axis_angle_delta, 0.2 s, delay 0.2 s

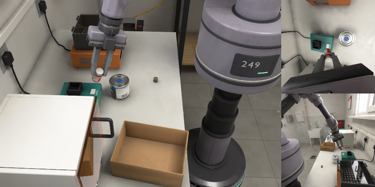R 223 -520 161, 19 -27 -94, -32 89 -32, 27. Camera 914 -352 725, -72 -3 -69, -5 100 0

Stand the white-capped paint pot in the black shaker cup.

position: -0.2 -1.8 0.0; rotation: 0.53 -0.43 -0.73 17.1; gripper: 0.0
